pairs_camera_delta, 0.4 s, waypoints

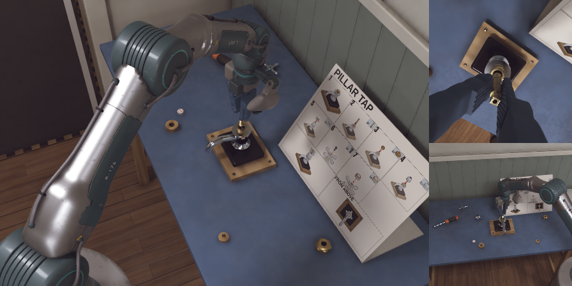R 79 -79 1381, 0 65 76, 65 58 -50, 12. Base. Camera 2000, -1 -64 -77

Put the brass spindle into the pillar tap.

position x=+0 y=+6 z=+7 rotation rx=+0.4 ry=+0.3 rz=+0.4 grip=-12 | base forward=+0 left=+0 turn_left=+0.0
